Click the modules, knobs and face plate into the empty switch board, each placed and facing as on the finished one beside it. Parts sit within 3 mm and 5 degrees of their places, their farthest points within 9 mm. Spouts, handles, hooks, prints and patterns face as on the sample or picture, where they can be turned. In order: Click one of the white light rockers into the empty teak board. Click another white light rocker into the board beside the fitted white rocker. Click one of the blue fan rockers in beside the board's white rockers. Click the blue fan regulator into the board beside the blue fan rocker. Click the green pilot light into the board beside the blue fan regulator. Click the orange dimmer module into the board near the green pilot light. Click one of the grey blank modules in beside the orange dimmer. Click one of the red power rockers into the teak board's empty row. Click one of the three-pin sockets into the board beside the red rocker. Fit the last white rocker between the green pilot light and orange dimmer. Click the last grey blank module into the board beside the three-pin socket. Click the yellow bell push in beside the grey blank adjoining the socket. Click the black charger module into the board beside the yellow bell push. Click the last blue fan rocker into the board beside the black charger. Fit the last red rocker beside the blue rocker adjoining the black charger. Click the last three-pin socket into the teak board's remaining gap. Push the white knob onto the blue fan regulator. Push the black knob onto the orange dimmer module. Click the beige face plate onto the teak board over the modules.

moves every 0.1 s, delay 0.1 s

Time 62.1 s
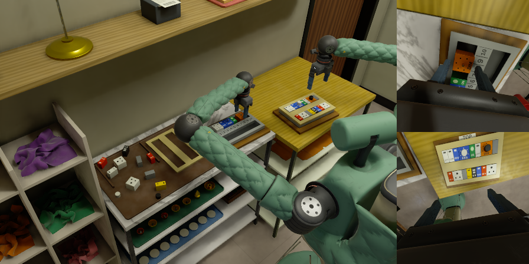C542 R643760631500600500581500559110e766728620 L550807630500600500558500419059e485739521

L453486470500503500500e479499464
L446494466500504500500e476505459
L446498466500504500500
L446499466500503500500
L447499467500503500500
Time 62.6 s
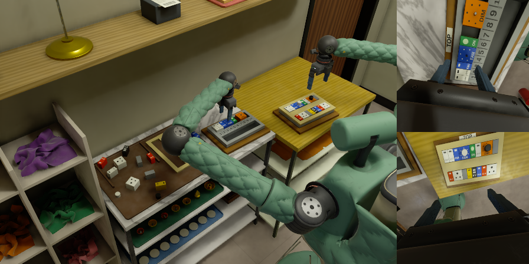C542 R642760630500600500581500559110e766728620 L526800615500600500553500415059e473738500

L446498466500504500500e484510461
L446498466500503500500e486509460
L446498466500503500500e488509461
L447500466499503500500
L446499466499504500500
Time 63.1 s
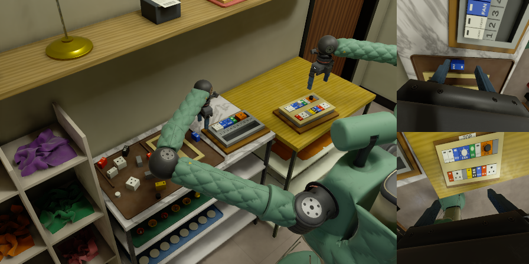C542 R643760630500600500581500559110e766728620 L497799598501600501548500412059e464743475

L446499467500504500500
L446499466500503501500e494510467
L446499466500503501500e496508468
L447498467500503500500e497509471
L447499466500503500500e497512474
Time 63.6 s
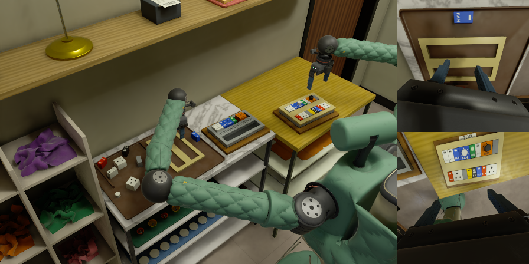C542 R642760631500600500581500559110e766728620 L468799580500600500542500409059e460748453

L446499466500503501500e498511475
L447500466500504501500e499509479
L446501466500504500500e500507480
L450503469500503500500
L456508472500502501500
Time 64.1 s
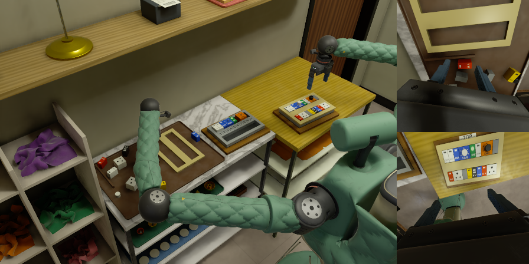C542 R642760630500600500581500559110e766728620 L439800562501600500536500407059e459753437

L466513478499502501500
L478515486
L491513494
L498507498
hold
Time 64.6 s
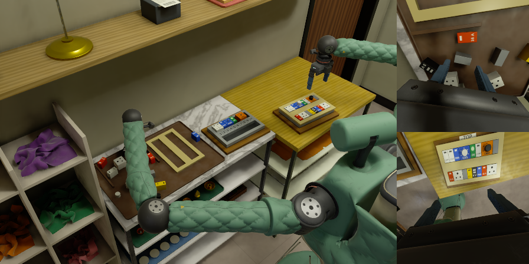C542 R642760630500600500581500559110e766728620 L423806553500600500534499406059e459758431

hold
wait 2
L502498500
L503498501
hold
hold
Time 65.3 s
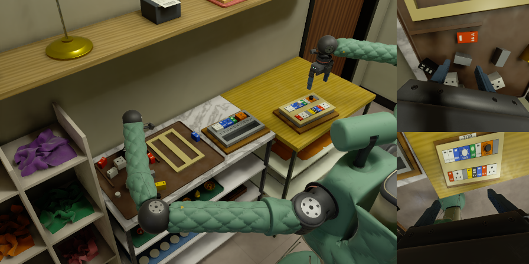C542 R642760630500600500581500559110e766728620 L423808553500600500534500406059e459758431

L501498499
hold
L501502499
L501511499501501500500
L500517500
L500517500
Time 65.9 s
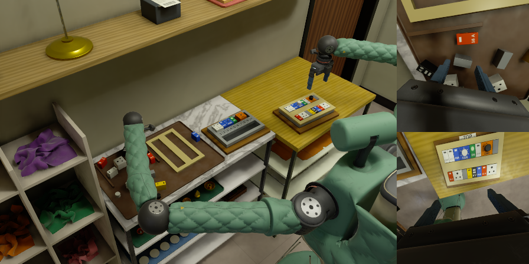C542 R642760630500600500581500559110e766728620 L423811553500600500533500406059e459759431

L501513500e499502506
L501507499
L501501499500500500460
L501499499500500500460
L501499500500500500460
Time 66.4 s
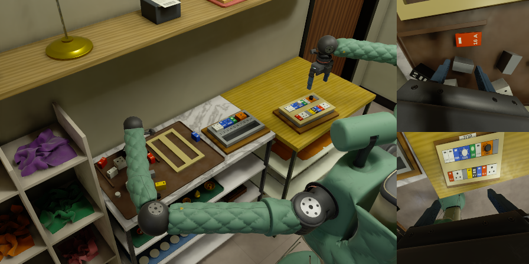C542 R642760630500600500581500559110e766728620 L423817553500600500533500406059e459761431

L501498500500500500460
L501498500500500500490
L501498500500500500490
L501495499500500500490
L501487499
L502476500
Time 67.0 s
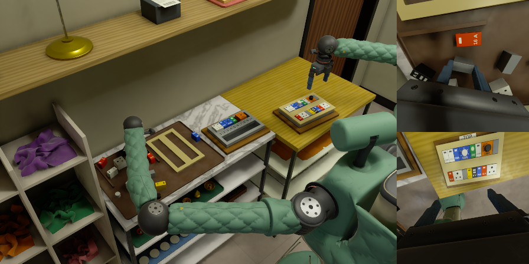C542 R642760630500600500581500559110e766728620 L423816553501600500533500406044e459760431

L504465501
L514461507500499501500
L531468518500498500500e500486519
L545479527500497500500e500485524
L552489531500497500500e500487528
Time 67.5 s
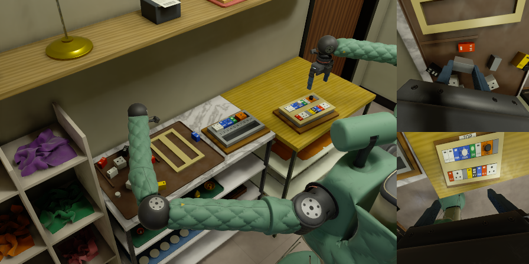C542 R642760630500600500581500559110e766728620 L432800558500600500535500406044e459756433

L554496532500497500500
L555498533500497500500
L553498531500497500500
L554498531500497499500e502490536
L555499532501496499500
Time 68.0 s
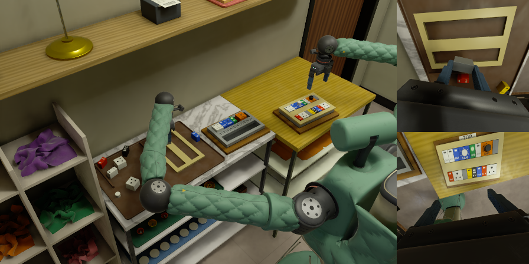C542 R642760630500600500581500559110e766728620 L460799575500600500540500408044e459750447

L554498533501496500500
L554499532500497500500e505493542
L554499532500497500500e507492545
L552499531500497500500e509491545
L554498532500497499500e511492548
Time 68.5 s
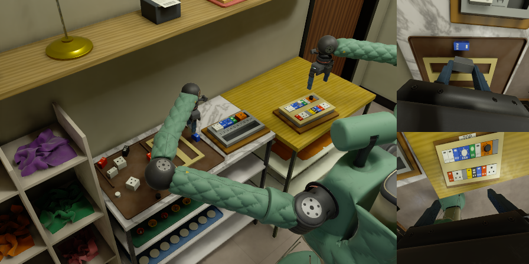C542 R642760631500600500581500559110e766728620 L488799593499600500546500411044e462745466

L554498532501497499500e513492548
L553499531501497500500
L554499531500496500500
L553498531500496500500e519495550
L553498531501497499500e522494550
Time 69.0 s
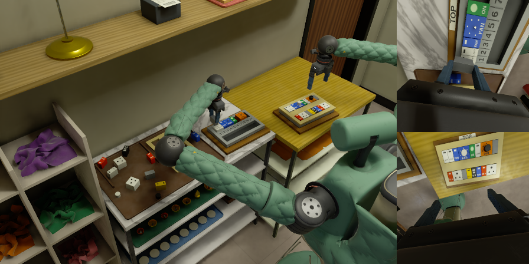C542 R643760631500600500581500559110e766728620 L517799610500600500552500414044e469740490

L553498531501497499500e524495550
L552499531500497500500e526497550
L553499531500497500500e529498551
L550500529501497500500e529499547
L543501525501497500500
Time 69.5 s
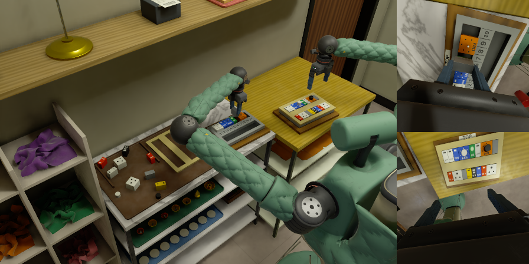C542 R643760631500600500581500559110e766728620 L545799628500600500556500417044e482735515

L533503519
L521505511
L511505505
L504502501
hold
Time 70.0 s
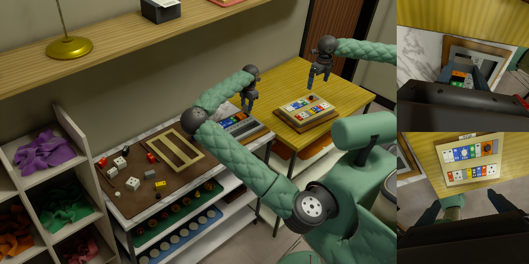C542 R642760631500600500581500559110e766727620 L558802636500600500558500419044e491735528

hold
hold
L500499499
L499499498
L498500498
hold
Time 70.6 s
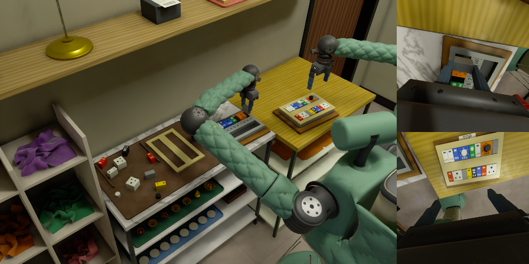C542 R643760631500600500581500559110e766727620 L558802636500600500558500419044e491736528

hold
L500498498
hold
hold
L499500498500499500500
L499503498
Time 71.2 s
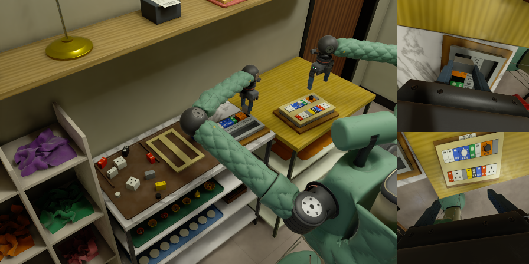C542 R643760631500600500581500559110e766727620 L558802635500600500558500419044e491736528

L500506499
L500509499
L500511499
L500513499
L500514498
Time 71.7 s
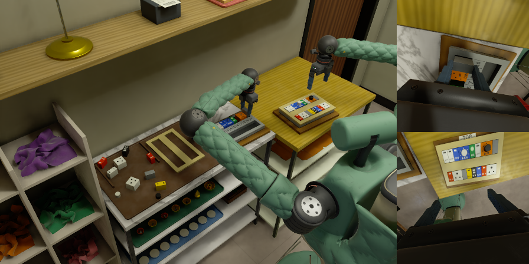C542 R643760631500600500581500559110e766727620 L558807635500600500559500419044e490738529

L500515498
L500517498e502510507
L500519498
L500521498
L500520498
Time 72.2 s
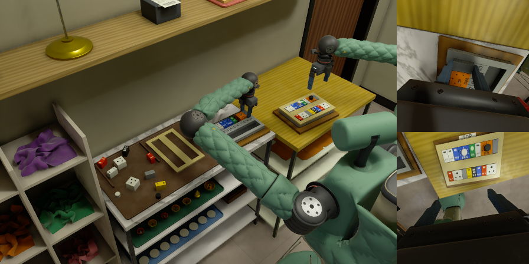C542 R643760630500600500581500559110e766727620 L558812635500600501559501419044e490740529

L500520498
L500516498
L500507498
L500501498
L500500498
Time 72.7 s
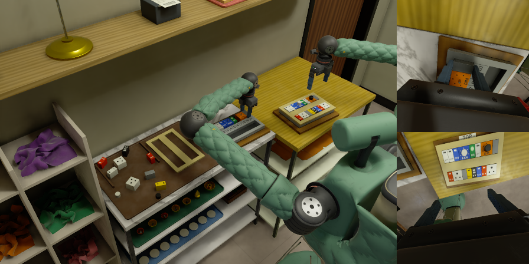C542 R642761631500600500581500559110e766728620 L558812635500600501559501419044e490741529

hold
hold
hold
L500500498499500500512
hold
hold
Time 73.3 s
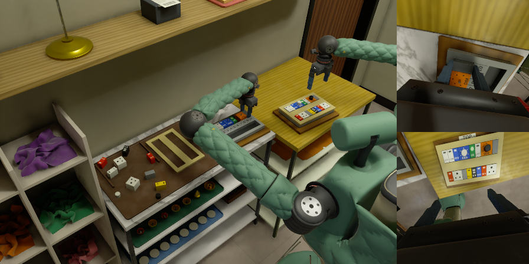C542 R643760631500600500581500559110e766728620 L558812635500600501559501419044e490740529

hold
L500495498
L500486498
L495477496500500499503
L485469489
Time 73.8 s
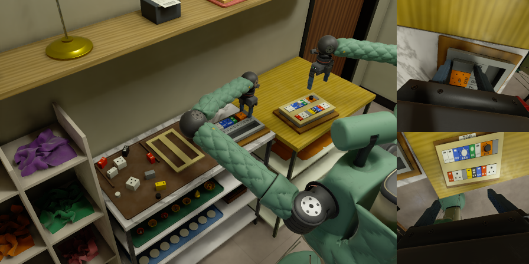C542 R642760631500600500581500559110e766727620 L558811635500600500559500419056e490740529

L471471480500500500500e487491478
L457480472e479495467
L447491465e473503459
L444497463e473508457
L445498464e475509457
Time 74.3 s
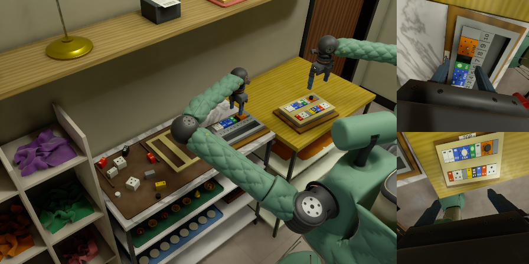C542 R642760630500600500581500559110e766727620 L540800624500600500559500419059e480736512

L446498465e477510457
L445499464e479510456
L445499464e482511458
L444499463e484511458
L443499463e485513457
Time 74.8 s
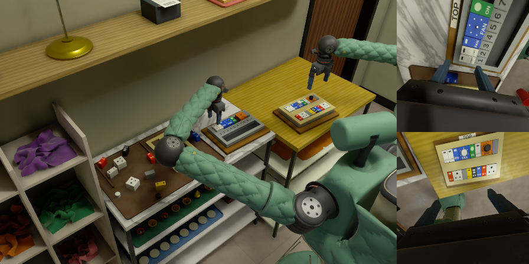C542 R643760631500600500581500559110e766728620 L511799606500600500559500419059e468739486

L445499464e488512459
L445499464e490512461
L445499464e492512462
L444499463500499500500e493513462
L445499464e495511466
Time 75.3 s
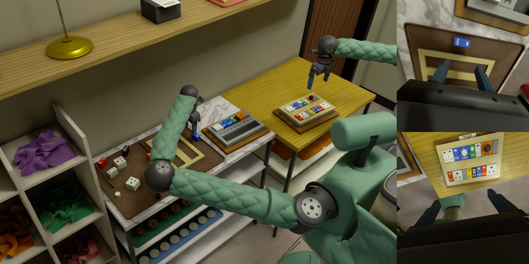C542 R642760631500600500581500559110e766728620 L481800587500600500559500419059e461745461

L444498463e497509468
L445499464
L444501463
L450505467
L456511472e499510483
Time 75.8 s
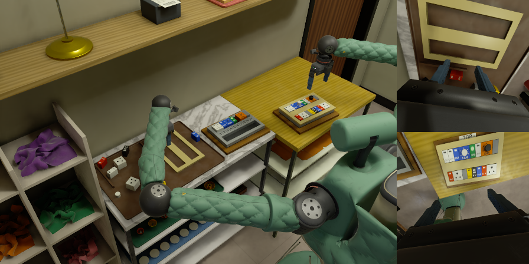C542 R642760630500600500581500559110e766728620 L451800568501600500559500420059e460751441

L467515479
L483515488
L494512494
L499505498
hold
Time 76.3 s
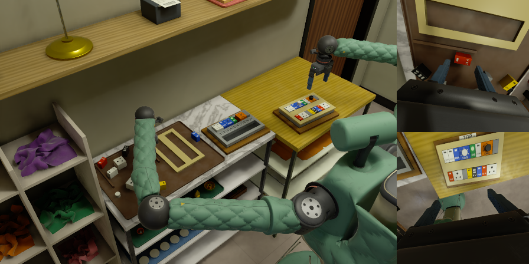C542 R642760630500600500581500559110e766728620 L436807558501600500559500420059e459756433

hold
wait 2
L502498501
hold
L502498500
hold
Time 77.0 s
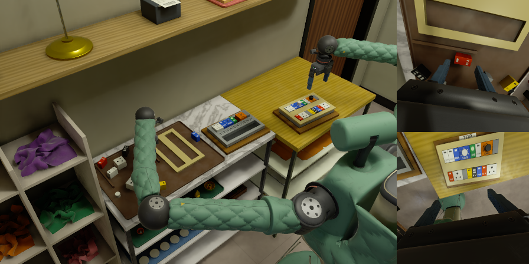C542 R642760630500600500581500559110e766728620 L436808558500600500559500420059e459756434

hold
L501507500
L501516500500499501500
L500518499
L500515499
L501510499
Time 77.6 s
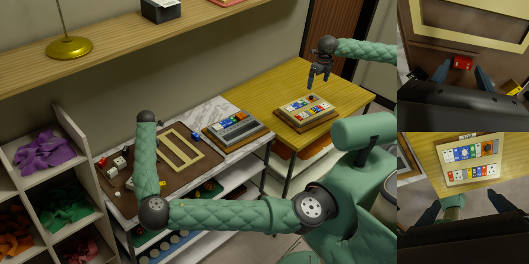C542 R642760630500600500581500559110e766728620 L436813558500600500560500420059e459758433

L501504500500500500460
L501500500500500500460
L501499499500500500460
L501499499500500500490
L501497499500500500490
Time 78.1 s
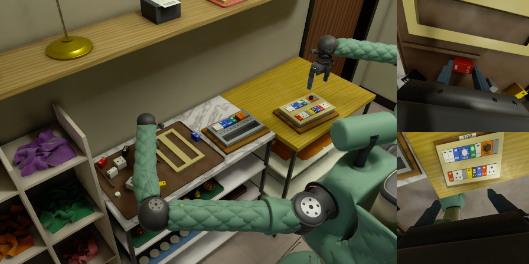C542 R642760630500600500581500559110e766728620 L436816558500600500560500420044e459759434

L501490499500501500490
L501480500e501491506
L504467501
L511459503
L530464509
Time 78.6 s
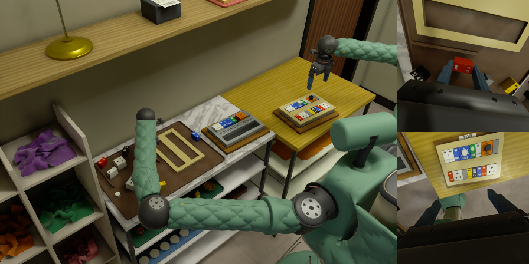C542 R642760630500600500581500559110e766728620 L437807559500600500559500420044e459756434

L549475515e501487517
L559488519e501487521
L563495520
L563499520
L563499519e501491530
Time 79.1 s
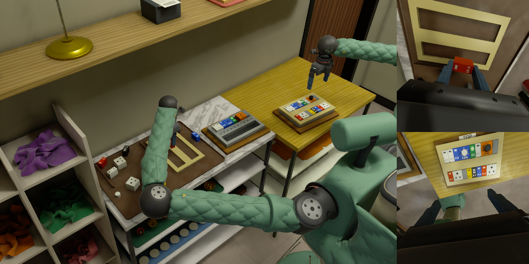C542 R642760631500600500581500559110e766728620 L464798568499600500559500420044e460750440

L563498519e502489532
L562498519e502491534
L562499520e503491538
L563499520e505489541
L562499519500501500500e507489543
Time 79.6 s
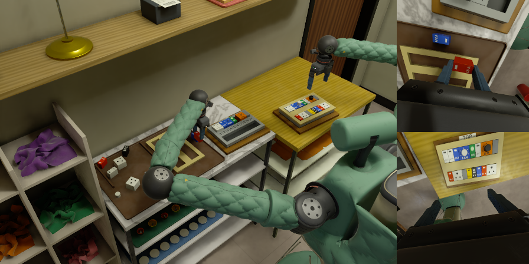C542 R642760631500600500581500559110e766728620 L497798579499600500559500420044e461744455

L561499519e508490543
L555501517e509492542
L544503513e508495536
L531505509e505500526
L518506505e504502519
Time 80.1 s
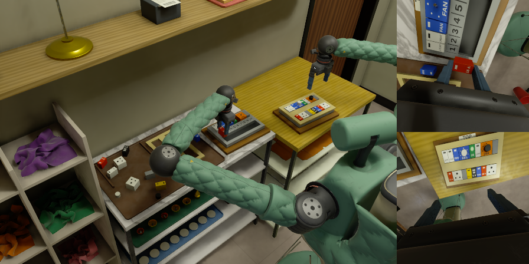C542 R643760631500600500581500559110e766728620 L524800587499600499559500419044e466738476

L508504501
hold
hold
hold
hold
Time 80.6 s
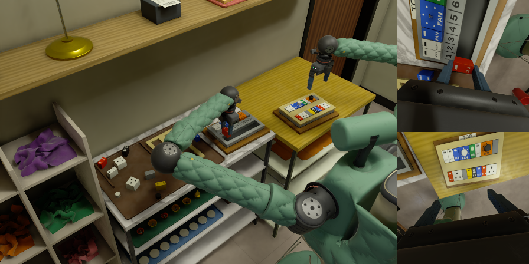C542 R642760631500600500581500559110e766728620 L529801589499600500559500419044e467738480

L499500498
hold
L499499498
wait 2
L500500499
L500502499501500499500
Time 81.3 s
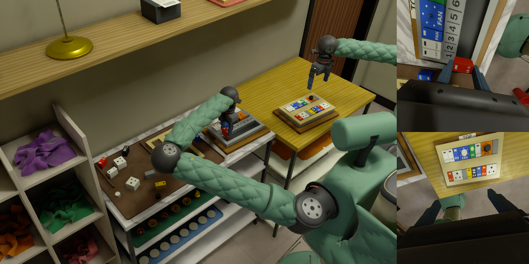C542 R643760631500600500581500559110e766728620 L529802589499600500559500419044e466738479

L500505498
L500507498
L500511498
L500513499
L500514499
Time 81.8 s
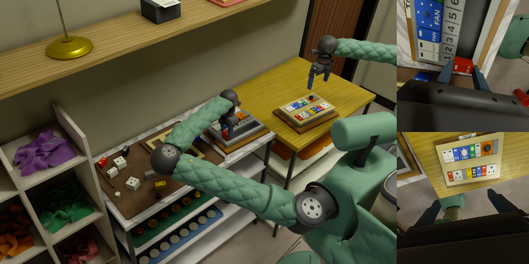C542 R643760631500600500581500559110e766728620 L529806589500600500559500419044e466740479

L500514499
L500516499e499508506
L499518499e499508506
L499519498e499509506
L499520498
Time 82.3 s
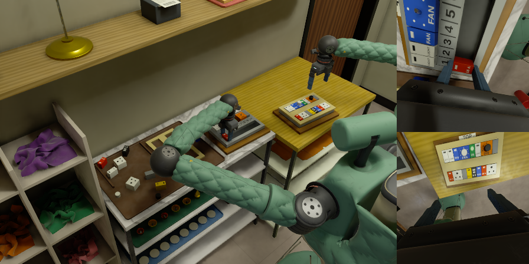C542 R643760630500600500581500559110e766728620 L529812589500600501559501419044e465743480

L499520498
L499518498
L499510498
L499502498
L499500498
